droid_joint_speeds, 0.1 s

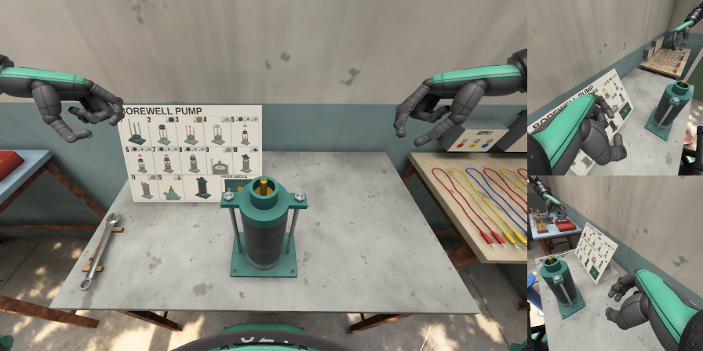R joints 29 68 -2 109 111 -85 4, 396 -262 339, -28 41 -87, 81 58 1, 18, tips 15 31 124, 24 63 125, 6 63 125, -10 40 66, -22 39 59. L joints 34 75 -12 102 119 -82 -3, 406 290 334, -32 -44 -84, -82 58 0, 18, tips 17 -24 107, 17 -70 108, 6 -44 74, -10 -40 66, -21 -39 60. Torso joints 338. Base. Head 0 45. Camera 99 0 554, 68 0 -74, 0 -100 0

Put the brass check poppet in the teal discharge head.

[-0.04, 0.01, 0.07, -0.26, 0.06, -0.08, -0.16, 0.82, 0.000, 0.000, 0.000, 0.000, 0.000, 0.000, 0.000, 0.000, 0.000, 0.000, 0.000, 0.000, 0.000, 0.000, 0.000, -0.02, 0.01, 0.01, 0.00, 0.01, 0.01, -0.01, 0.81, 0.000, 0.000, 0.000, 0.000, 0.000, 0.000, 0.000, 0.000, 0.000, 0.000, 0.000, 0.000, 0.000, 0.000, 0.000, 0.000, 0.000, 0.000, 0.00, 0.00, 0.00]
